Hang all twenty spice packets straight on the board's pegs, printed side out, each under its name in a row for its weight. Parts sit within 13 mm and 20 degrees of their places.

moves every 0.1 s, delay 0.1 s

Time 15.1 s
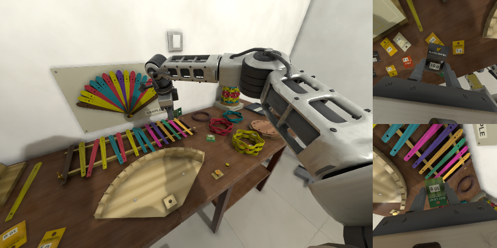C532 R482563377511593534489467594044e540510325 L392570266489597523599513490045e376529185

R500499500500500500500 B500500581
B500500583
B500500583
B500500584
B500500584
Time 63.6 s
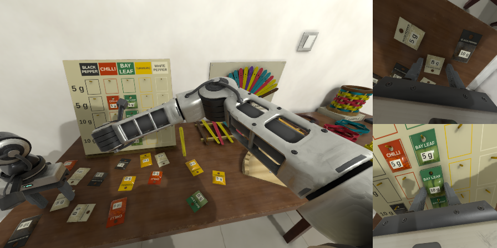C532 R441566367486535592599500516044e517525322 L401600302500600499406500467058e379519238

R499503504 L500505500
hold
R500500500
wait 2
R500500500500500500513 L500500500500500500484
hold
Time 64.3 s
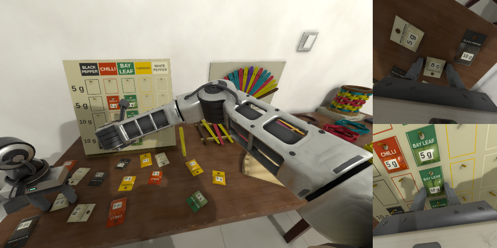C532 R441567369485535592599500516044e517525322 L401602302500600500406500467058e379519239

hold
hold
R500499498 L500498500
R501498495 L500494500
R503496489 L501487501501500500500
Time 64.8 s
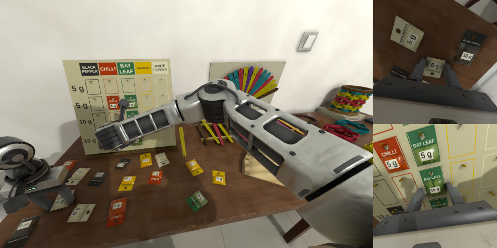C532 R441567368485535592599500516057e517525322 L401601302500600499406500467045e379519238

R505494483499501500500 L503479503502501500500
R510495478497501500500 L510474510505501500500
R519499476493501501500 L520473519509501501500
R530504477488501501500 L529473527513502503500e509484510
R540509478484502501500 L536474533516503503500e512482514
